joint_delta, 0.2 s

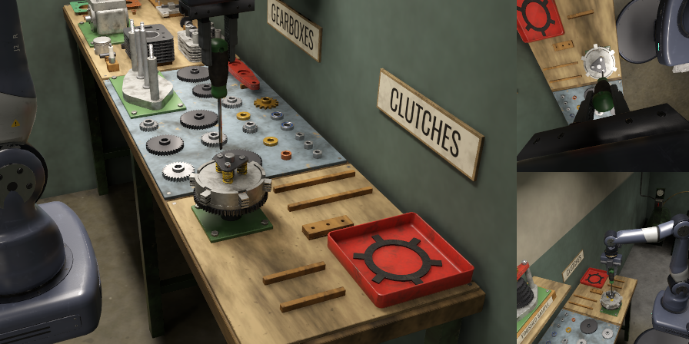R joints -17 14 82 0 84 102, 430 114 317, 0 -1 -100, -100 -9 0, 31. Torso joints 478. Base. Camera 83 -880 715, 33 79 -51, 92 -39 0

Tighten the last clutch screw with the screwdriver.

R509500494503508216490
